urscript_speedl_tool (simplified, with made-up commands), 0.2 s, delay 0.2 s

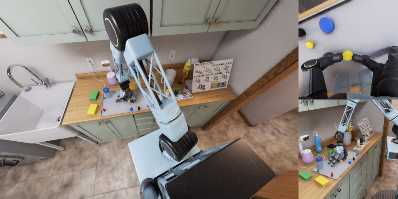R -204 819 564, 0 100 0, -98 0 21, 24, tips 0 -27 158, 30 120 161, 0 21 160, -30 121 160. Camera 1733, 0 81 58, 100 0 0

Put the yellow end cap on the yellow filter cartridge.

speedl(in_tool([0.000, 0.000, -0.031, 0.00, 0.00, 0.00]), a=5)
rq_move(241)
set_thumb([0.000, 0.005, -0.002])
set_index([0.000, -0.024, 0.016])
set_middle([0.000, -0.006, -0.001])
set_ring([0.000, -0.022, 0.015])
